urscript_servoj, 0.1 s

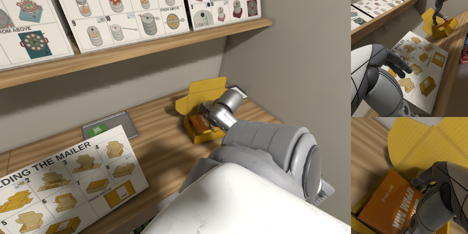R joints -32 32 28 135 25 -78 28, 288 -589 119, -2 -4 -100, 84 -55 0, 97, tips 9 -5 134, 25 108 136, 7 108 135, -11 108 131. L joints 8 103 -29 129 164 -33 -94, 383 302 227, 11 -41 -91, -23 88 -42, 84, tips 10 0 134, 26 -101 135, 7 -101 135, -11 -44 71. Torso joints 857. Base. Head -54 46. Camera 99 -65 697, 40 -57 -72, -81 -58 0
servoj([-0.5637, 0.5523, 0.4829, 2.3586, 0.4420, -1.3697, 0.4920]) # right
rq_move(17) # right
set_thumb([0.009, -0.005, 0.134]) # right
set_index([0.025, 0.108, 0.136]) # right
set_middle([0.007, 0.108, 0.135]) # right
set_ring([-0.011, 0.108, 0.131]) # right
servoj([0.1340, 1.8050, -0.5011, 2.2553, 2.8569, -0.5823, -1.6332]) # left
rq_move(48) # left
set_thumb([0.010, 0.000, 0.134]) # left
set_index([0.026, -0.101, 0.135]) # left
set_middle([0.007, -0.101, 0.135]) # left
set_ring([-0.011, -0.044, 0.071]) # left
set_torso([0.857])
set_base([0.000, 0.000, 0.0000])
set_head([-0.9494, 0.8007])

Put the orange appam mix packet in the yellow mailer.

servoj([-0.5697, 0.5526, 0.5173, 2.3136, 0.4150, -1.3716, 0.5080]) # right
rq_move(54) # right
set_thumb([0.009, 0.007, 0.137]) # right
set_index([0.025, 0.102, 0.137]) # right
set_middle([0.007, 0.105, 0.136]) # right
set_ring([-0.011, 0.105, 0.132]) # right
servoj([0.1333, 1.8051, -0.5011, 2.2544, 2.8575, -0.5830, -1.6347]) # left
rq_move(47) # left
set_thumb([0.010, -0.001, 0.134]) # left
set_middle([0.007, -0.102, 0.135]) # left
set_ring([-0.011, -0.043, 0.071]) # left
set_base([0.000, 0.000, 0.0001])
set_head([-0.9478, 0.8004])
